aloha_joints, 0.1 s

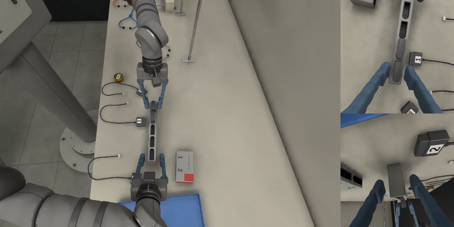R joints 57 30 -50 47 -113 114 43, 602 -203 847, -22 74 -64, -96 -28 0, 52. L joints 63 23 -68 95 -140 97 -38, 545 -11 889, 9 -34 -93, -96 -29 1, 30. Camera 679 -343 1499, -9 45 -89, 96 27 4
[1.100, 0.408, -1.193, 1.664, -2.444, 1.694, -0.663, 0.24, 0.989, 0.529, -0.867, 0.817, -1.978, 1.998, 0.749, 0.42]

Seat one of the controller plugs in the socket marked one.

[1.126, 0.435, -1.181, 1.718, -2.432, 1.732, -0.636, 0.31, 1.027, 0.553, -0.887, 0.801, -1.980, 2.040, 0.714, 0.42]
